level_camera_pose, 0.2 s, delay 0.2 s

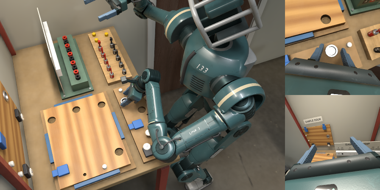R -192 694 943, -84 7 -55, -55 -5 83, 110. L -85 1053 773, -56 82 8, 15 0 99, 56. Base. Camera 1079, 0 80 60, 100 0 0
R452674486416507445445495583110 L479763443444582508515500599056 B500500500

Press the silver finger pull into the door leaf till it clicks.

L479765443
